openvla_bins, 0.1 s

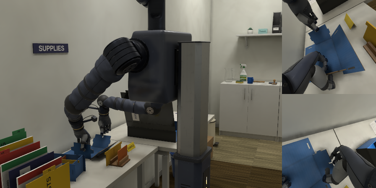R -232 256 1746, 5 97 -25, -9 25 96, 18, tips 17 22 107, 17 67 106, 6 43 74, -10 40 66, -22 39 60. L -296 311 1572, 6 99 -14, -19 -13 -97, 32, tips 16 -21 107, 20 -35 72, 6 -101 124, -13 -109 121, -21 -39 60. Base. Camera 577, -1 -99 -15

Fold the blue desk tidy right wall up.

126 127 124 133 128 129 50 128 128 128 128 129 128 128 128 128 128 128 128 128 128 128 128 128 128 128 128 128 89 128 128 128 128 128 128 128 128 128 128 128 128 128 128 128 128 128 128
